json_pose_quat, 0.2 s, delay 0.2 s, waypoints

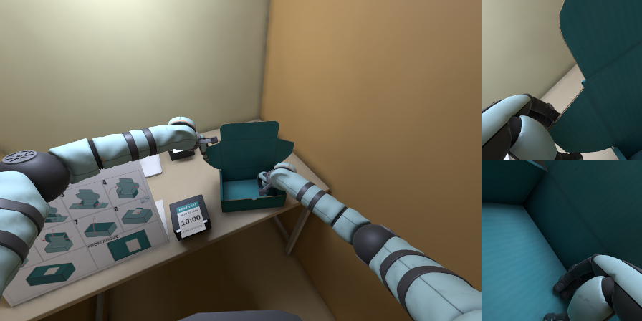R 593 -114 815, 0 0 -100, 95 32 0, 25, tips 9 20 104, 18 58 105, 4 58 105. L 633 106 979, 3 -22 -97, -99 -15 0, 30, tips 12 -18 104, 18 -60 105, 4 -61 105. Base. Head -2 40. Camera 110 -3 1441, 72 -3 -69, -3 -100 0
{"right": {"position": [0.593, -0.114, 0.815], "rotation": [0.002, 0.584, 0.812, 0.001], "gripper": 0.025, "thumb": [0.009, 0.020, 0.104], "index": [0.018, 0.058, 0.105], "middle": [0.004, 0.058, 0.105]}, "left": {"position": [0.633, 0.106, 0.979], "rotation": [0.073, 0.753, -0.648, 0.086], "gripper": 0.030, "thumb": [0.012, -0.018, 0.104], "index": [0.018, -0.060, 0.105], "middle": [0.004, -0.061, 0.105]}, "base": [0.000, 0.000, 0.000], "head": [-0.034, 0.695]}

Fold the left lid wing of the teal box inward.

{"right": {"position": [0.591, -0.114, 0.801], "rotation": [0.000, 0.584, 0.812, -0.002], "gripper": 0.024, "thumb": [0.015, 0.022, 0.105], "middle": [0.004, 0.057, 0.105]}, "left": {"position": [0.596, 0.098, 0.972], "rotation": [0.073, 0.758, -0.642, 0.085], "index": [0.018, -0.062, 0.105], "middle": [0.004, -0.062, 0.105]}, "base": [0.000, 0.000, 0.001], "head": [-0.042, 0.700]}
